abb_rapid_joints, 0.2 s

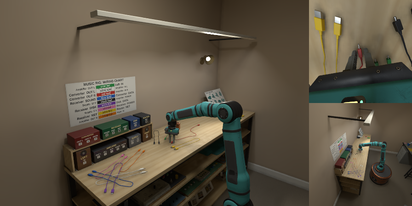R joints 21 6 105 0 68 59, 660 -224 17, 0 0 -100, 98 18 0, 22. Camera -100 1122 733, 55 -80 -24, -82 -57 -1
MoveAbsJ [20.5,6.4,105.5,0.2,68.1,59.0], vmax, fine, tool0;
g_MoveTo 22.0;

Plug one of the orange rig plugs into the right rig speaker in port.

MoveAbsJ [20.5,6.4,105.4,0.2,68.2,59.0], vmax, fine, tool0;
g_MoveTo 24.9;
